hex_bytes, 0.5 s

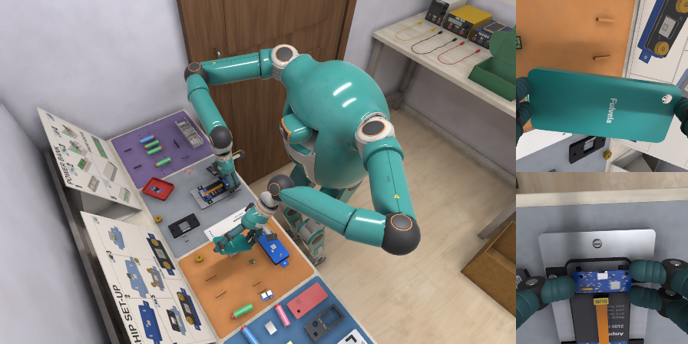R -119 985 751, 1 100 -1, 57 -1 -82, 39, tips 0 -28 129, 12 28 130, -12 28 130. L -68 878 442, -54 79 -29, -63 -61 -49, 120, tips 0 70 145, 12 -66 147, -12 -68 147. Base. Camera 1008, 0 78 63, 100 0 0

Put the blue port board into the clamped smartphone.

8017DB8387FA7DA800CEC8008008008008008008008008008008008008008008002BF800800800800800800800800800800800800
